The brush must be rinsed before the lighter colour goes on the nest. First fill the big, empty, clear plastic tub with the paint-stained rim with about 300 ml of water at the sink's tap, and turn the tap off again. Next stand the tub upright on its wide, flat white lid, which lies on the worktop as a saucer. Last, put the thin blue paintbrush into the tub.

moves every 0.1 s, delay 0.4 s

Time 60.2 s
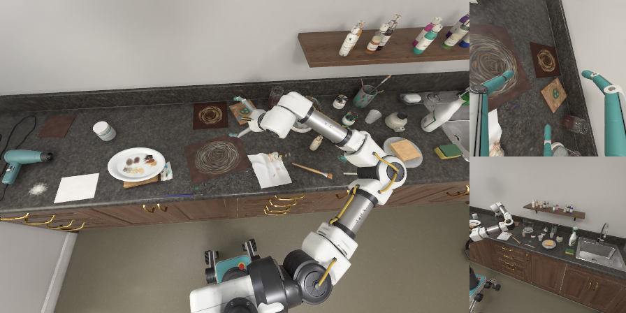C561 R505665386466570563558462572160t500414699i575543700m425543700e610635309

R447514455489491488500t500512500i490494500m510494500
R447514455489491488500t500512500i490494500m510494500
R448514455489491488500t500512500i490494500m510494500
R448514455489490488500t500512500i490494500m510494500
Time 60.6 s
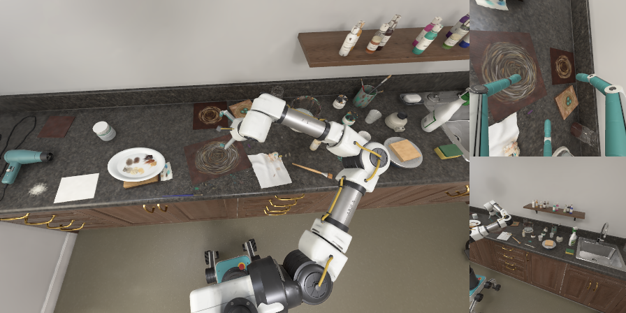C561 R490670373472580553547463580131t500430699i564537700m438536700e597629317

R448515455489490489500t500512500i490494500m510494500
R447515455488490490500t500512494i490494500m510494500e437495512
R447515455488490490500t500512483i490494497m511494492
R447515456488489490500t500512472i490494486m511494482
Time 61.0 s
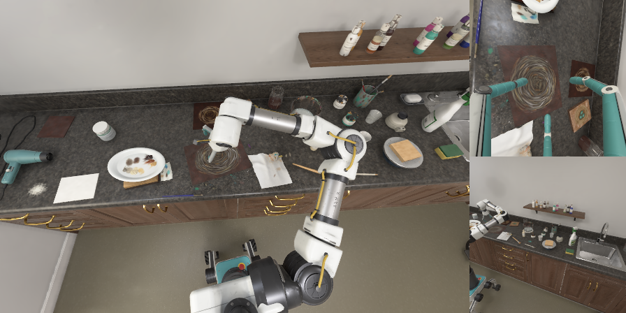C561 R474675357479589540533468589100t500446699i551529700m451528700e579623324

R447516455488489491500t500511476i490494477m510494472
R448517456488489491500t500511486i490494473m509495477
R448517457488490492500t500511496i491495482m508495487
R450520458488490493500t500506499i491495492m508495496
